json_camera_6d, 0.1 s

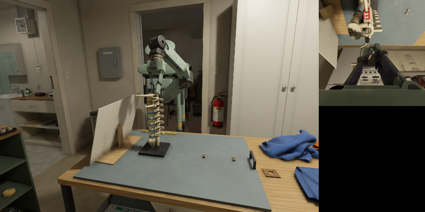R -20 -76 894, -4 99 -14, 97 0 -26, 12. Base. Camera 1355, -4 -97 -24
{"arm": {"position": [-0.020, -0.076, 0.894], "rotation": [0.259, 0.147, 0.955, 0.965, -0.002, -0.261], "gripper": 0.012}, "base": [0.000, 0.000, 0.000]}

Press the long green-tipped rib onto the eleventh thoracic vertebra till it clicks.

{"arm": {"position": [-0.031, -0.075, 0.897], "rotation": [0.294, 0.153, 0.943, 0.953, 0.027, -0.302], "gripper": 0.000}, "base": [0.000, 0.000, 0.000]}
